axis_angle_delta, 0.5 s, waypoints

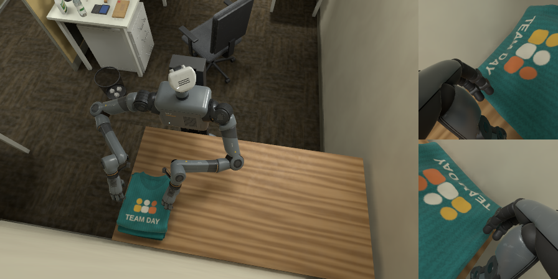R 533 -280 140, 3 1 -100, 97 25 3, 54, tips 17 12 123, 27 82 124, 6 82 124, -16 82 121. L 532 -5 139, 3 -2 -100, -96 28 -3, 54, tips 17 -11 124, 27 -82 125, 6 -82 125, -16 -82 121. Base. Camera 763 263 1557, -41 -7 -91, -16 99 0

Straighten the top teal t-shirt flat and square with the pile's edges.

right position: 3.7 1.2 0.5; rotation: 0.22 0.62 -0.75 3.1; gripper: 3.7; thumb: 0.0 0.7 0.0; index: 0.0 -1.0 0.0; middle: 0.0 -1.0 0.0; ring: 0.0 -1.0 0.0
left position: 3.4 -1.2 0.4; rotation: -0.26 0.56 0.79 3.0; gripper: 3.3; thumb: 0.0 -0.8 -0.1; index: -0.1 1.0 -0.1; middle: 0.0 1.0 0.0; ring: 0.1 1.0 0.0
base: 0.0 0.0 0.0
